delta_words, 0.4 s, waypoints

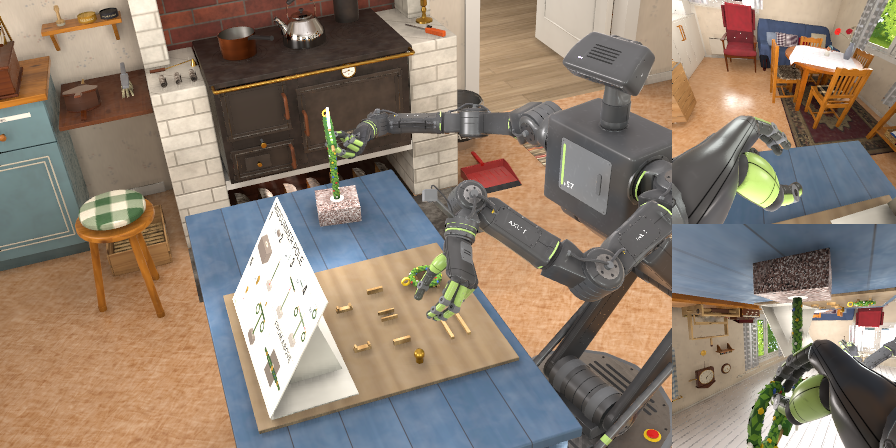R -110 1010 1960, -71 -56 -43, 7 55 -83, 7, tips 15 34 124, 24 56 125, 6 56 125, -10 43 56, -22 41 51. L 87 948 1131, -64 73 -24, -37 -2 93, 46, tips 15 -16 125, 24 -78 126, 6 -78 125, -10 -40 66, -21 -39 59. Base. Camera 1199, -5 55 83, 100 9 0

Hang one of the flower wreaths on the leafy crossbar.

R right 1 near 8 close 7t501509497i499495498m500497499r500500500l501499501 L right 0 open 1t500500500r500500500l500500500 B500500500
